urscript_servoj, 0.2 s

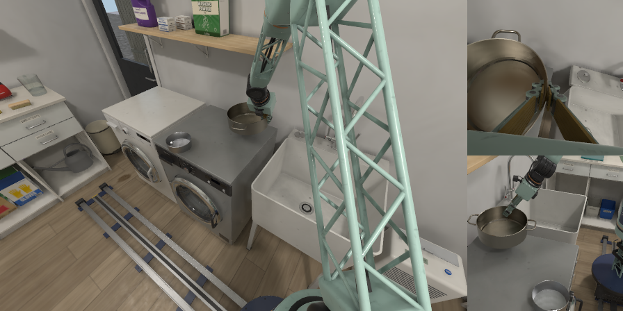R joints -2 43 103 -77 22 104, 961 -96 144, 46 -35 -82, -54 -84 5, 5. Torso joints 159. Base. Camera 62 201 742, 72 -8 -69, -11 -99 0
servoj([-0.0278, 0.7455, 1.7995, -1.3407, 0.3801, 1.8165])
rq_move(248)
set_torso([0.159])
set_base([0.000, 0.000, 0.0000])

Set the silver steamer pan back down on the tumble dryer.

servoj([0.0078, 0.7828, 1.8063, -1.4406, 0.3557, 2.0371])
rq_move(255)
set_base([0.000, 0.000, 0.0001])
